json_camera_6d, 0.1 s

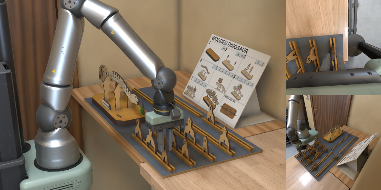R 70 164 1503, 3 94 34, -91 17 -38, 18. Base. Camera 750, -3 -94 -34
{"arm": {"position": [0.070, 0.164, 1.503], "rotation": [0.419, 0.300, -0.857, -0.907, 0.173, -0.383], "gripper": 0.018}, "base": [0.000, 0.000, 0.000]}

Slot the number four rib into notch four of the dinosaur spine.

{"arm": {"position": [0.070, 0.164, 1.503], "rotation": [0.419, 0.300, -0.857, -0.907, 0.173, -0.383], "gripper": 0.000}, "base": [0.000, 0.000, 0.000]}
